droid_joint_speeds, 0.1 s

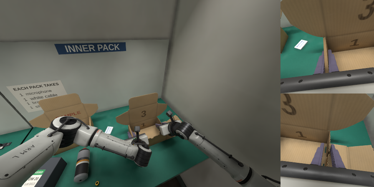R joints 40 27 -57 90 28 -51 26, 618 -63 46, 64 35 -68, 48 -88 0, 25. L joints 68 15 -111 97 18 -99 125, 530 128 36, 72 39 -57, 47 -88 0, 9. Torso joints 400. Base. Camera 158 11 590, 84 11 -53, 13 -99 0

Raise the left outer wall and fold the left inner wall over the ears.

[0.34, 0.09, 0.16, 0.45, 0.42, -0.77, 0.03, 0.81, 0.00, 0.00, 0.00, 0.00, 0.00, 0.00, 0.00, 1.00, 0.000, 0.000, 0.000, 0.00]
